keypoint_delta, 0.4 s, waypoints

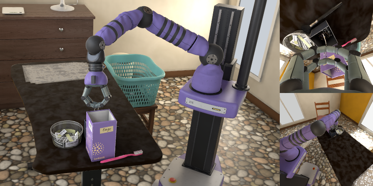R -120 672 1227, 8 95 -30, 99 -12 -11, 0, tips 19 -6 131, 18 6 131, -18 6 131, -18 -6 131. Camera 824, 4 43 90, 100 -8 0

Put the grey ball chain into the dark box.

R499548497493501501502500499t500506496i500491494m500490494r500510494
